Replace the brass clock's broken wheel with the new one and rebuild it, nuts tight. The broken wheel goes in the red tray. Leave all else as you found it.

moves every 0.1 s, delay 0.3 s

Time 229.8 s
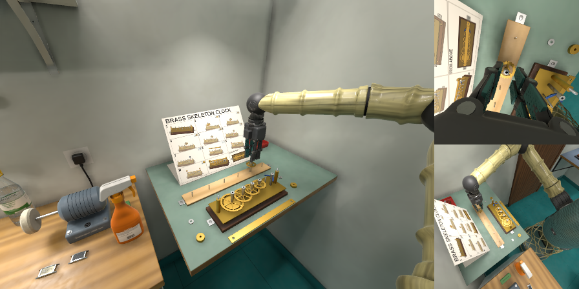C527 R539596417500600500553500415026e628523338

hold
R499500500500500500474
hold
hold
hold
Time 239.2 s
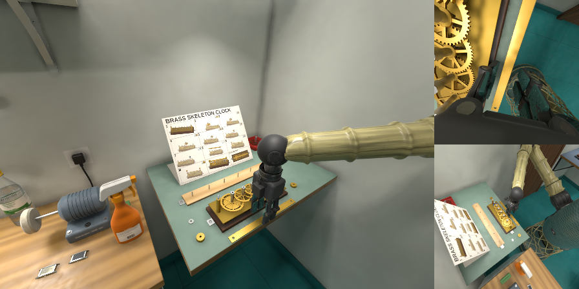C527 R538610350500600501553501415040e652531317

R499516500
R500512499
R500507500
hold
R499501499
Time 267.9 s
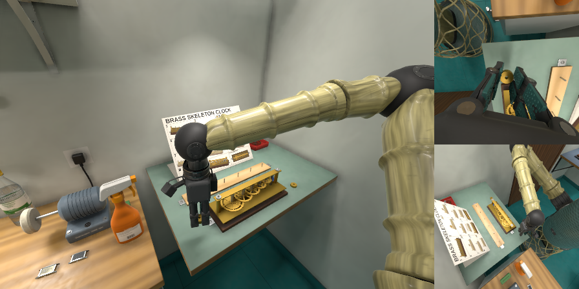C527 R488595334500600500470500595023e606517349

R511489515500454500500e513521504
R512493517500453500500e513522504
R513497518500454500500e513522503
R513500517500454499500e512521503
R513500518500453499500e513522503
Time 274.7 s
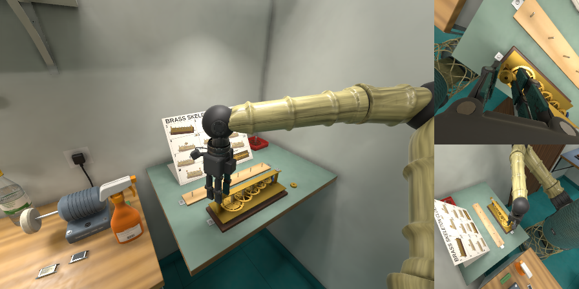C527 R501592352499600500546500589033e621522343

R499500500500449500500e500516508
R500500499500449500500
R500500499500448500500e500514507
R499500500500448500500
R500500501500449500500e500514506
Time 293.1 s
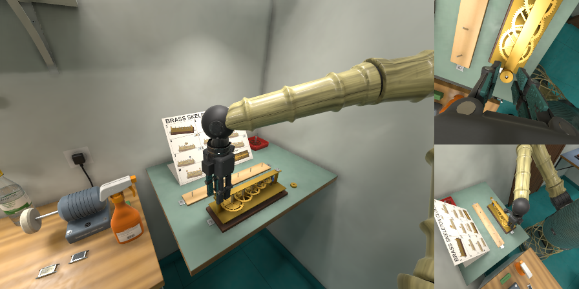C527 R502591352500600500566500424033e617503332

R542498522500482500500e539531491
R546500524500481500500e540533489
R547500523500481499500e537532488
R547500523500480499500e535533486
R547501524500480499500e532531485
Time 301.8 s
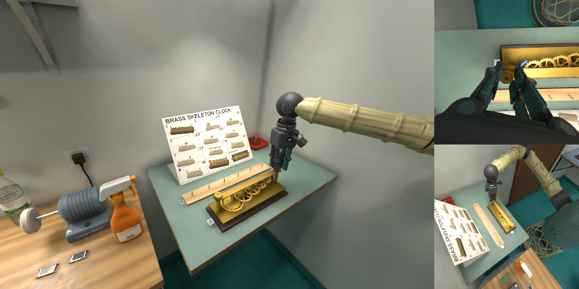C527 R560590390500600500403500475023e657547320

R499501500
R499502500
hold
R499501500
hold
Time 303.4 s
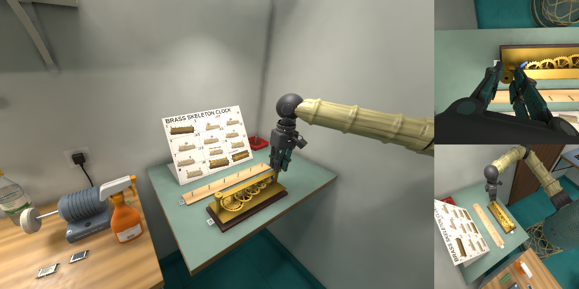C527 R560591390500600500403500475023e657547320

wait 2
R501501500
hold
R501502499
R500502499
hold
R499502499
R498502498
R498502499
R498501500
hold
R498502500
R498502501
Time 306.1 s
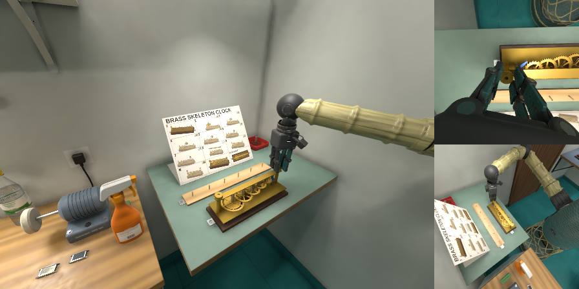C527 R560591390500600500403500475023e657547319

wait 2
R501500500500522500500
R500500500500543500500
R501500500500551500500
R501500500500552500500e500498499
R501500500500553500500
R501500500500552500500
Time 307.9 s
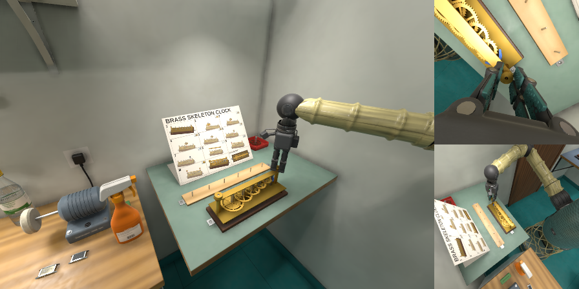C527 R560592390499600501551500586023e657541318

R501500499500551500500
R500500499499552499500e498493499
R500500499499552500500
R500500499499551500500
R500500499500552499500e498491498
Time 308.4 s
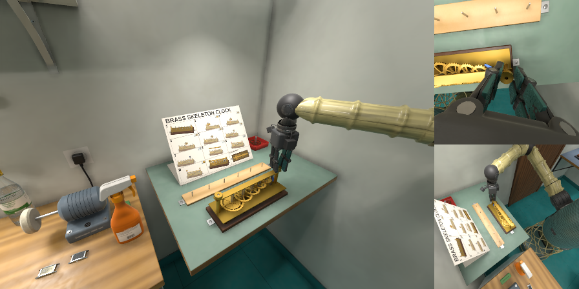C527 R560592391499600501600501507023e656537316

R499500499500552499500
R499500499499551500500
R499500500499552500500e497491498
R499500500500550500510
R499500500500536500500
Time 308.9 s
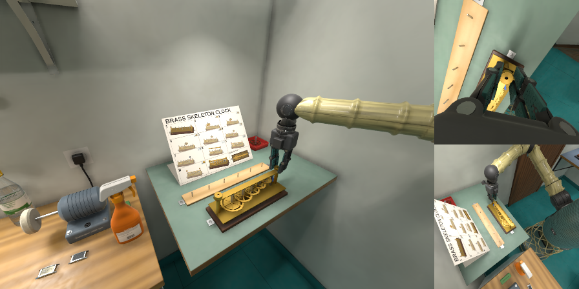C527 R560592390500600501569501428023e655533315

R499500500500516500500
hold
hold
R500499499500484500500e501506502
R500499499500463500500
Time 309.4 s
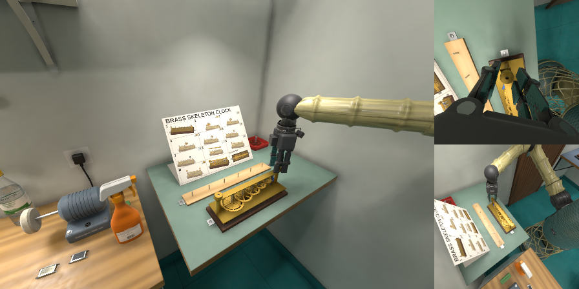C527 R560592390499600501505501400033e653529314

R500500500500452500500e503510503
R500500500500449500500
R499500500500448499500e502510504
R499499499500448499500
R500500499500448500500
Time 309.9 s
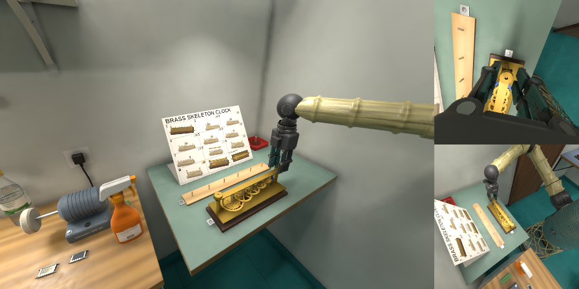C527 R560592390499600501548501412033e654532315

R500500500500449500500e503509502
R499500500500449500500
R499500500500448500500
R500499499500449500500e502508502
R500499499500448500500
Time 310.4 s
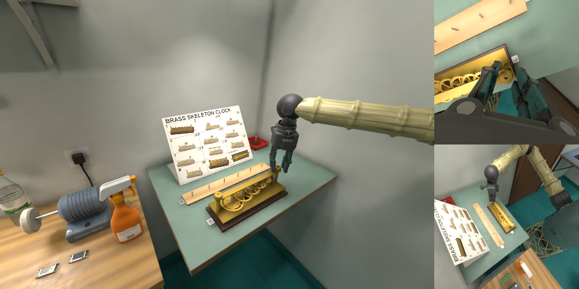C527 R560592390500600501599501489033e655536316

R499500500500448500500
R499500500500448500500e500506503
R499499499500448500500
R500500500500449500500
R500499500500448500500e501506502
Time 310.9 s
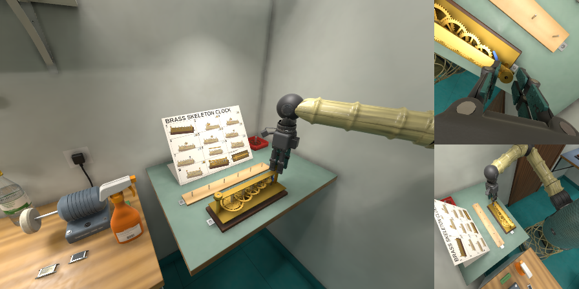C527 R560592390500600500557500582033e656540317

R499499500500448500500
R499500500500448500500
R499500500500449500500e501506502
R499500499500449500500
R500500499500448500500
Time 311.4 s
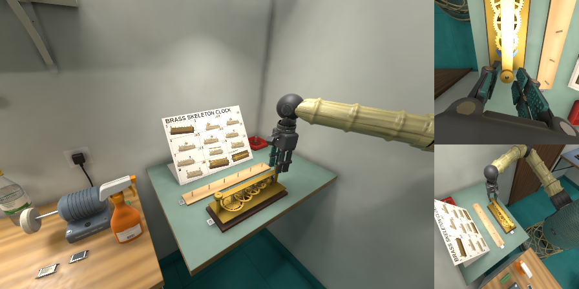C527 R560592390500600500473500596033e657543318

R500499500500449500500
R499499500500449500500e501507502
R499500500500449500500
R500500499500458500481
R500499499500478500500
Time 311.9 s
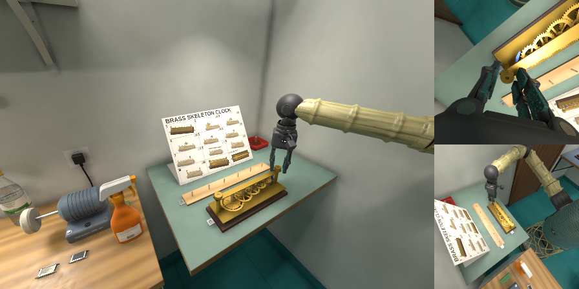C527 R560592390500600500403500523033e657545319

hold
hold
hold
hold
R500500500500522500500
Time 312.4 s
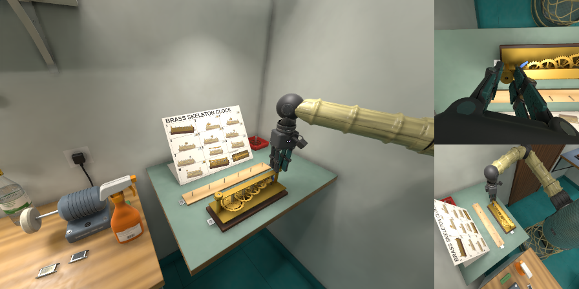C527 R560591390500600500403500475023e657547320

R500500500500544500500
R500500500500551500500e501497498
R501500500500552500500
R501500500500553500500
R501500500500553500500e500498499
R501500500500553500500
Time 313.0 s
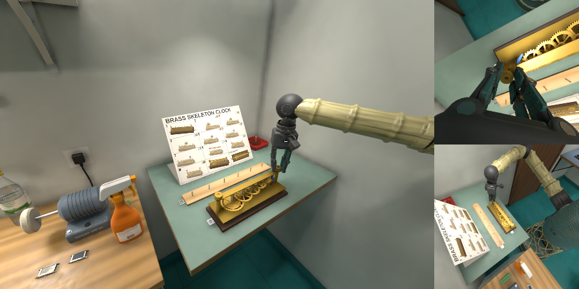C527 R560592390500600500403500525023e657545319

R501500500500553500500
R501500500500553499500
R501500500500553499500e499496499
R501500500500553499500
R501500500500553499500
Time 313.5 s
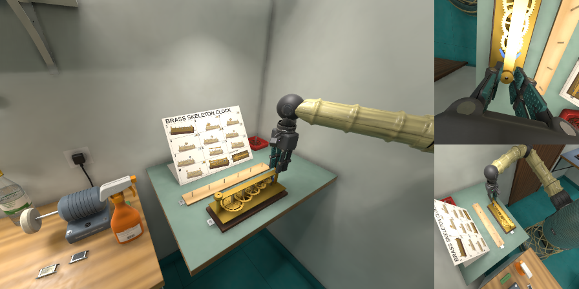C527 R560592390499600500457499590023e657543318

R501500500500553499500e498494499
R501500500499553499500
R501500500499553500500
R501500499500554500500e499494498
R501500499500553499500
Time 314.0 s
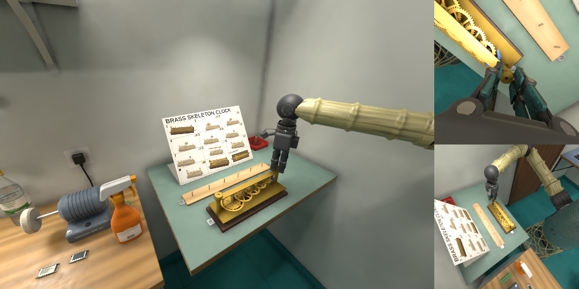C527 R560592390499600501558500581023e657540317

R500500499500552500500e498493498
R500500499500553500500
R500500499500553500500e498494498
R500500500499553500500
R500500500499553500500e497492499
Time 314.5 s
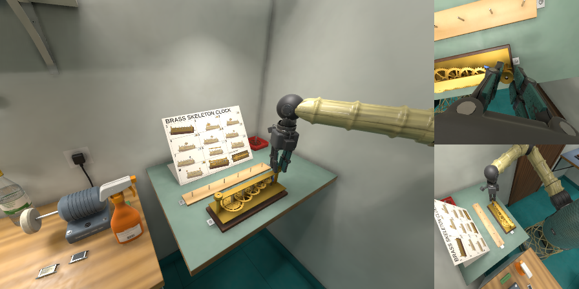C527 R560592390499600501600501498023e656537316

R500500500500553499500
R500500500500552499500e497490498
R500500500500551500510
R500500500500536500500
R499499500500516499500
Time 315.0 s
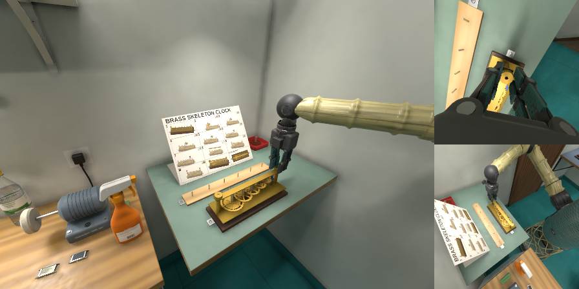C527 R560592390499600501554501416023e654532315

hold
R499499499500499500500
R500500499500484500500e503507501
R500500499500464500500
R500500500500451500500e503511503
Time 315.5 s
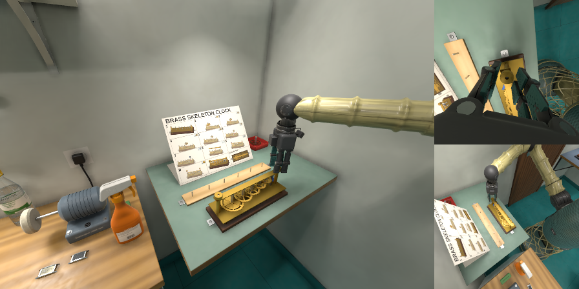C527 R560592391500600501504501400033e653529314

R500499500500448500500
R500500499500449500500e503511503
R499499499500448500500
R500500500500449500500
R499500500500449500500e501508503
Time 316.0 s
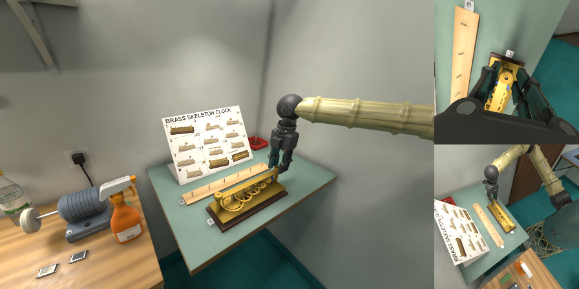C527 R560592390500600501556501417033e655533315

R499499500500448500500
R500500500500448500500
R500499500500449500500e501507503
R499499499500449500500
R499500500500449500500
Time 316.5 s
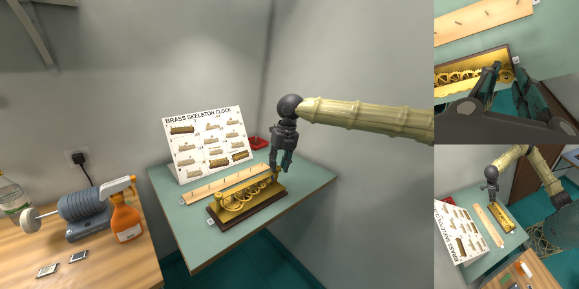C527 R560592390499600500600501510033e656537316

R499500500500448500500e502507502
R500500499500448500500
R500500499500449500500
R499499500501449500500e501506502
R499499500501448500500
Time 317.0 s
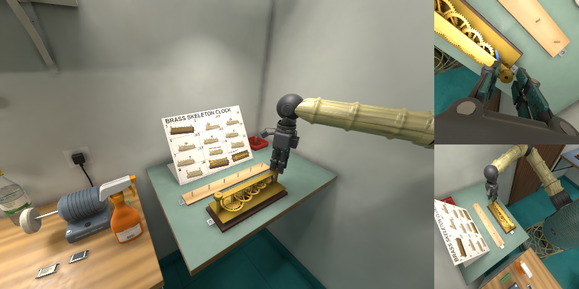C527 R560592390499600500548500588033e656541318

R499500500500448500500
R500500500500448500500e500506502
R499500499500449500500
R500500499500448500500
R500499499500448500500
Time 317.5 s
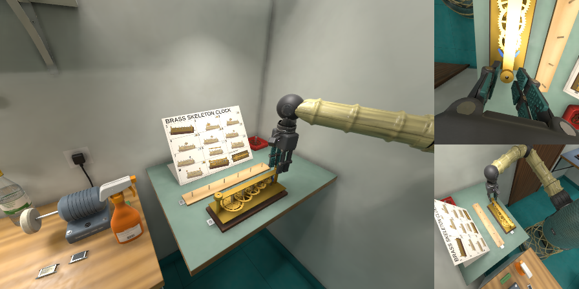C527 R560592390500600501464499593033e657544318

R499500500500449500500e501506502
R499500500500449500500
R500500500500459500481
R499499499500478500500
R499499499
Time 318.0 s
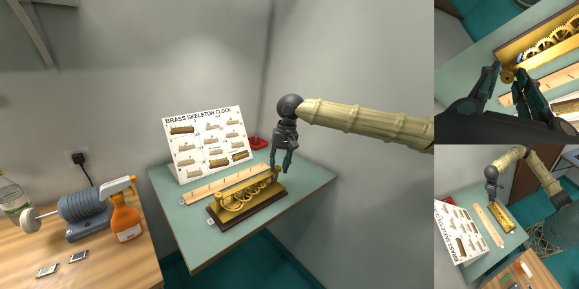C527 R560592390500600500401500513033e657546319

hold
hold
hold
R500499499500522500500
R500499499500544500500e501500499
R500499499500552500500
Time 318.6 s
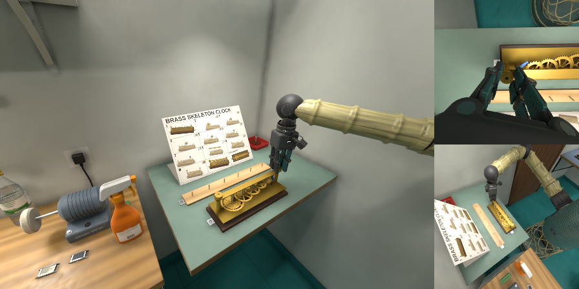C527 R560592390500600500403500474023e657547319

R500499499500553500500
R500499499500553500500
R500499499500552500500e500496498
R500499499500553500500
R500499500500553500500
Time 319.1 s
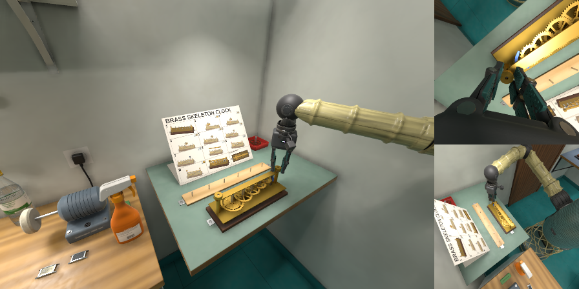C527 R560592390500600500410499543023e657545319

R500499500500553500500e499496499
R500499500500552500500
R500499500500552500500
R500499500500552500500e498494499
R500499500499552500500
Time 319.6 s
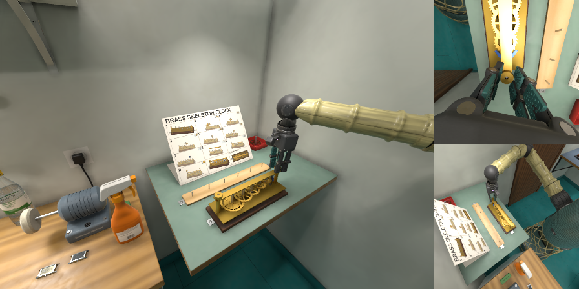C527 R560592390499600501485499599023e657543318

R500499500499552500500e499495499
R500499500500552500500
R500499500500552500500
R500499500500552500500e499494498
R500499500500551500500
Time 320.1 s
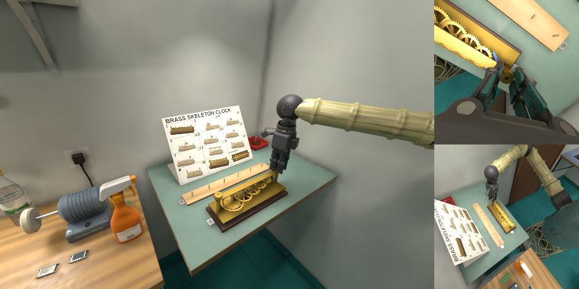C527 R560592390499600500573500568023e656540317

R500499500500552500500
R500499500500552500500e498493498
R500499500500552500500
R500499500500551500500e497492498
R500499500500552500500
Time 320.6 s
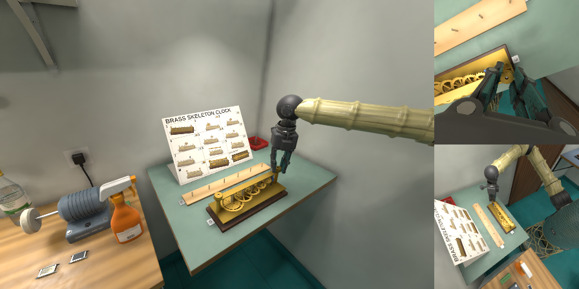C527 R560592390499600501597501478023e655536316

R501499500500552500500e498491497
R501499500500551500510
R501499500500537500509e498493498
R500499500500516499500
hold
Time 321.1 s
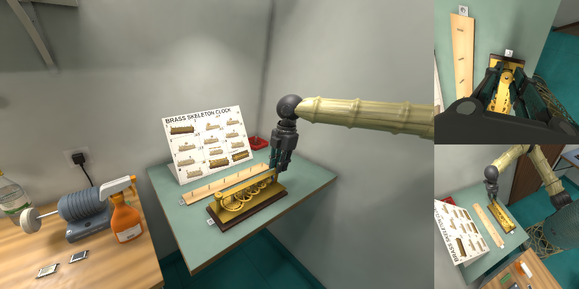C527 R560592390499600501546501411023e654532315

R499500499500499500500
R499500499500484500500
R499500500500464500500e502508503
R499500500500452500500
R500499500500448500500e503511503
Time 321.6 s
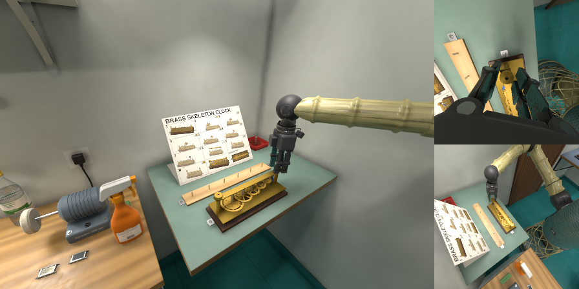C527 R560592390500600501505501400033e654530314

R499499499500448500500
R499500500500448500500e502509503
R500500500500449500500
R501500499500449500500e502509502
R500499499500448500500
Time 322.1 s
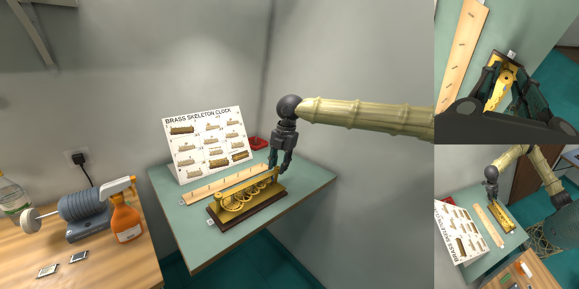C527 R560592390500600501571501430033e655534316

R499500500500448500500e501507503
R499499500500448500500
R500500500500448500500e501508503
R500499500500448500500
R499500499500449500500
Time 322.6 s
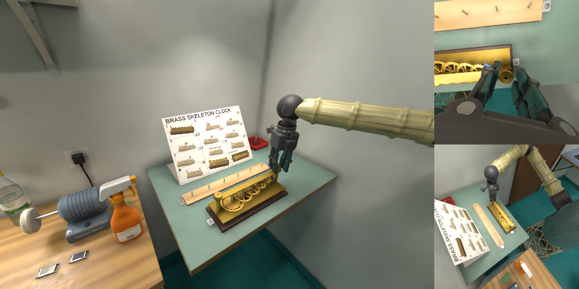C527 R560592390499600500596501528033e656539317

R499499499500449500500e501506502
R499499499500448500500
R500500500500448500500
R499500500501449500500
R499499500501449500500e501507502
